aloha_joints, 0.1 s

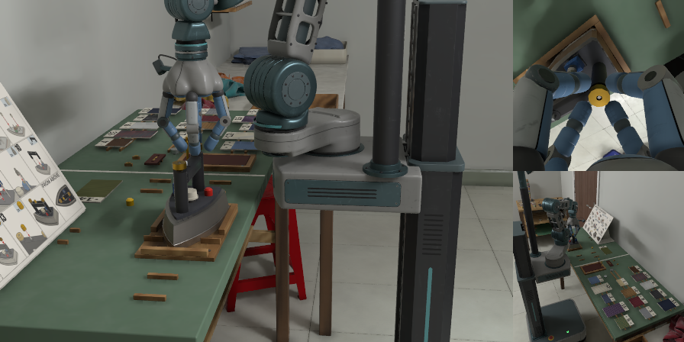R joints -56 14 -26 139 0 67 -149, 299 268 156, 0 0 -100, -98 -18 0, 30, tips 0 -25 158, 24 0 158, 0 24 158, -25 0 158. Torso joints 581. Base. Camera -12 1470 493, 15 -94 -31, -99 -15 -2
[-0.975, 0.241, -0.457, 2.419, 0.005, 1.176, -2.596, 0.19, 0.000, -0.025, 0.158, 0.024, 0.000, 0.158, 0.000, 0.024, 0.158, -0.025, 0.000, 0.158, 0.581, 0.000, 0.000, 0.000]

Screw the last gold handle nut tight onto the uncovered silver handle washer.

[-0.975, 0.242, -0.459, 2.421, 0.005, 1.177, -2.597, 0.19, 0.000, -0.025, 0.158, 0.024, 0.000, 0.158, 0.000, 0.024, 0.158, -0.025, 0.000, 0.158, 0.581, 0.000, 0.000, 0.000]
